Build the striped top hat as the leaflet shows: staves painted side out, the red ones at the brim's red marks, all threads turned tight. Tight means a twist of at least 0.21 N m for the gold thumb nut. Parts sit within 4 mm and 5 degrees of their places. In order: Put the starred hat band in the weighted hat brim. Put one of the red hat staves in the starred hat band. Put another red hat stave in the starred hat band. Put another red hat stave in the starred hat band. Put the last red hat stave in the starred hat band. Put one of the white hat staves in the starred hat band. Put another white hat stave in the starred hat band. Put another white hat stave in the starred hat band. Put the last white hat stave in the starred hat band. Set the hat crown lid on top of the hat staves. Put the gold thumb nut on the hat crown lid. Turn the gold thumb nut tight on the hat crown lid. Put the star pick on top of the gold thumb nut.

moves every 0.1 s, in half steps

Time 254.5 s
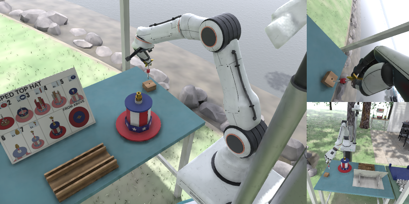C543 R508711553537590524451497587001t522555676i533577678m508577677r486560580l469560572e563606442

R486426415500508498500
R488430413498506498500
R487430411498504500500
R487436411
R487438407500502498500
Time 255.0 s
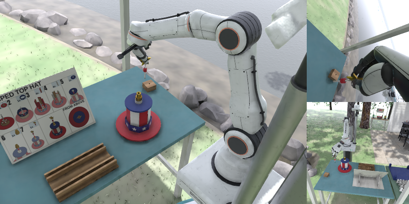C543 R504693529537590524454496589001t522555676i533577678m508577677r486560580l469560572e571597424

R486440405500500498500
R486440403500498500500
R488444403500498500500
R488448401500496500500
R488462405498496500500
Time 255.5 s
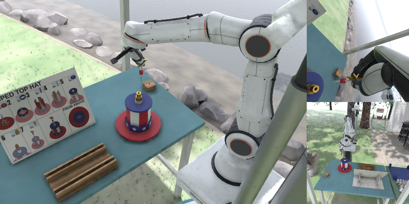C543 R500679503536589528451492587001t522555676i533577678m508577677r486560580l469560572e582592410

R490484413498496500500
R493508436
R497526468
R501528494
R502514502498500498500
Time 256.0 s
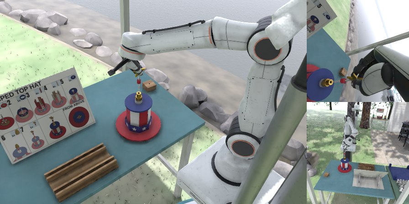C543 R499683492536589528450493586001t522555676i533577678m508577677r486560580l469560572e586591407

hold
hold
R502496500498500500500
R502500500496498501500
R502506500496496501500
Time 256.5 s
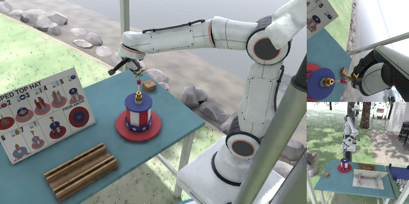C543 R498683491536590527449495586001t522555676i533577678m508577677r486560580l469560572e585591407

R502508500
R502508500498498502500
R502508500
R504508499
R502508500
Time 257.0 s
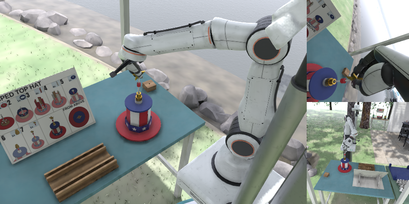C543 R498686491535590526448495585001t522555676i533577678m508577677r486560580l469560572e585591407

R502508500i498490496m500493497r499501500
R502508500
R502508500
R502508500
R502508500
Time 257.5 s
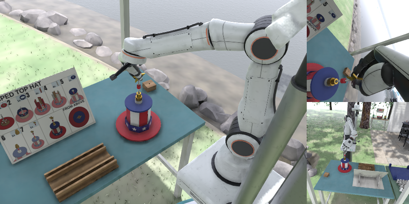C543 R498690491535590526448495585001t522555676i534576678m509577677r485561580l469560572e584591407

R502508500
R502508500
R502508500
R504496499
hold
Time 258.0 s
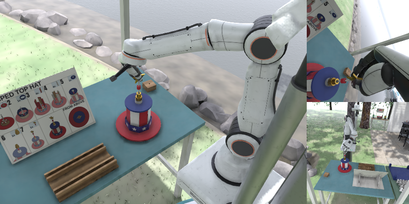C543 R498690491535590526448495585001t521555676i534576678m509577677r485561580l469560572e584591408

hold
R502498500
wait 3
R500498498
R501498496
R505498495
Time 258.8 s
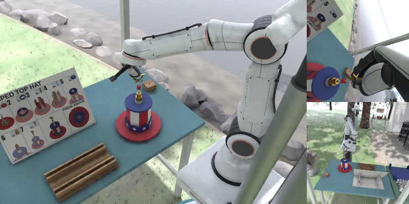C543 R498690491535590526448495585001t521555676i534576678m509577677r485561580l469560572e584591408

R510496499
R510496501
R508496503
R507496505
R505498507
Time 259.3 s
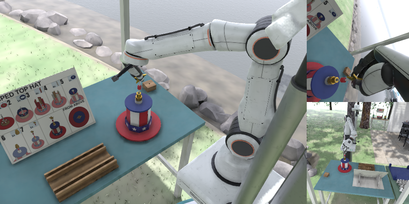C543 R500690491534590526448495585001t521554676i534576678m509577678r485561580l469560572e585591407

R501498508
R499496506
R497498505
R496498503
R496498501
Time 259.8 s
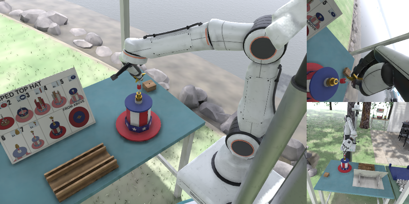C543 R499690493534590526448495585001t521555676i534576678m509577678r485561580l469560572e584591408

R495498497
R497498494
R501498492
R503498493
hold
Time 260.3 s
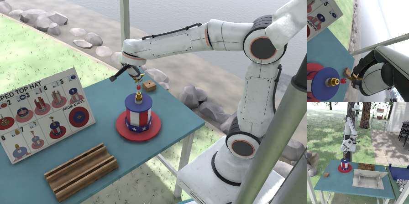C543 R498690491535590526448495585001t521554676i534576678m509577678r485561580l469560572e584591408

R502498498
hold
Rt504517494
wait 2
Rt502509497i499495498m500496498
Rt499500500i500499500m500499500
Rt500499500i500501500m500501500
Rt500499500i500502500m500502500
